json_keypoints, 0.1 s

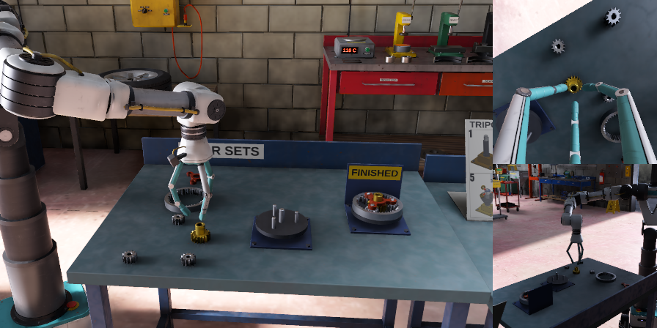R 389 -505 82, 0 0 -100, 0 100 0, 37, tips 0 -25 200, 21 12 200, -22 13 200. Base. Camera -16 -1494 660, 45 81 -39, 87 -49 -1
{"arm": {"points": [389.1, -505.6, 201.9, 388.8, -533.9, 81.9, 388.8, -476.8, 82.0], "thumb": [0.0, -25.1, 199.6], "index": [21.3, 12.2, 199.6], "middle": [-21.7, 12.6, 199.6]}, "base": [0.0, 0.0, 0.000]}

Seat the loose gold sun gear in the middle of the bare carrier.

{"arm": {"points": [389.2, -505.9, 196.5, 389.0, -534.6, 76.5, 389.0, -477.0, 76.5], "thumb": [0.0, -24.6, 199.8], "index": [21.7, 12.2, 199.7], "middle": [-22.0, 12.8, 199.6]}}
